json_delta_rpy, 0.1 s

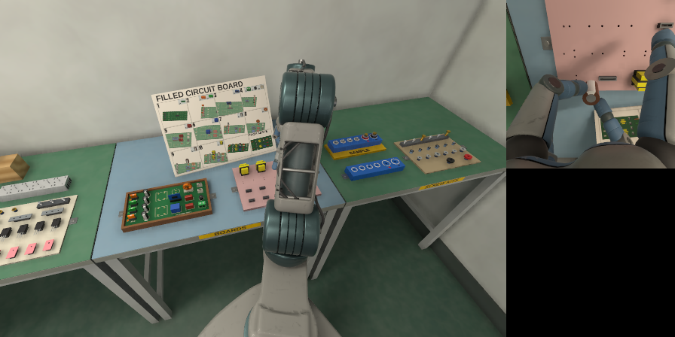R 466 -395 852, 0 0 -100, 93 38 0, 20, tips 0 -19 158, 109 0 150, 0 20 158, -109 0 150. Base. Head -37 45. Camera 5 114 1436, 56 -42 -71, -60 -80 0

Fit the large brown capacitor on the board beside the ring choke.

{"arm": {"position": {"x": 7.1, "y": 21.3, "z": 2.7}, "grip": 0.03}}
